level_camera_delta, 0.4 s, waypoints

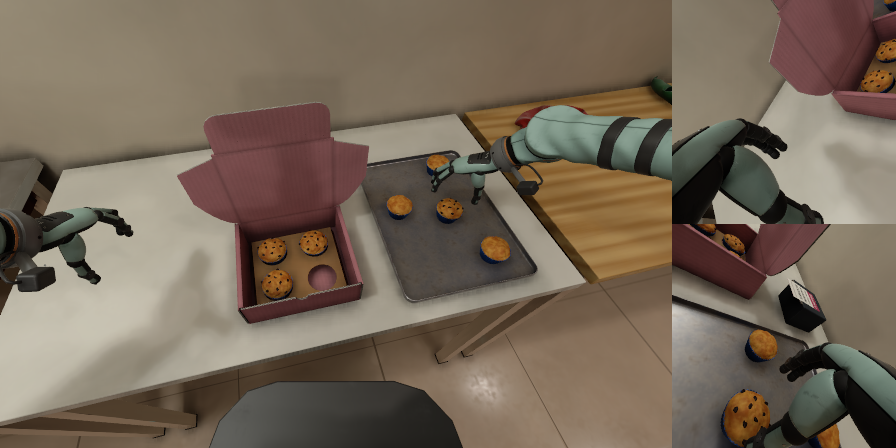R 255 482 432, 0 100 0, -88 0 48, 72, tips 12 -3 105, 20 81 105, 5 82 106. L -344 395 232, 0 100 0, -13 0 -99, 70, tips 13 2 104, 18 -80 105, 4 -81 105. Base. Head 0 50. Camera 570, 0 81 59, 100 0 0

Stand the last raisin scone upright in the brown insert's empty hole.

R502526500t500500500i500500500m500500500 L500500500500500500501t500500500i500500500m500500500
